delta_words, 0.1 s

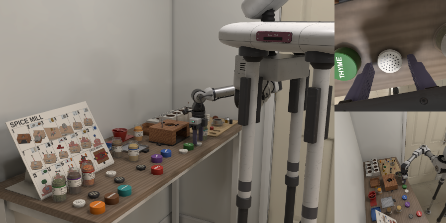R 152 592 1880, 0 100 -1, 49 1 87, 55. Base. Camera 620, 0 23 97, 100 0 0

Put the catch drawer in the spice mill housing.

R down 12 tipaway 0 B500500500
